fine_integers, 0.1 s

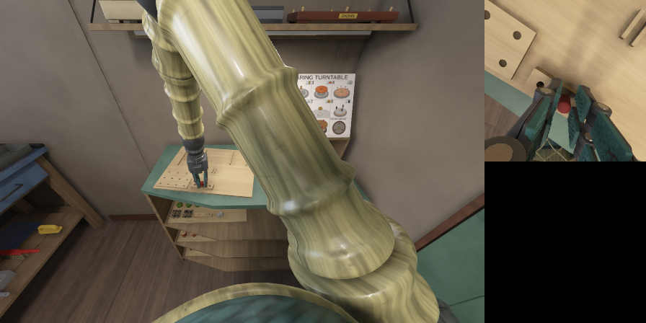R 701 -125 48, 0 1 -100, -30 -95 -1, 20. Camera 127 -40 613, 69 -36 -63, -46 -89 0
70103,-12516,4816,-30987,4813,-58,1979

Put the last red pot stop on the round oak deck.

70049,-12500,4819,-30996,4815,-104,7
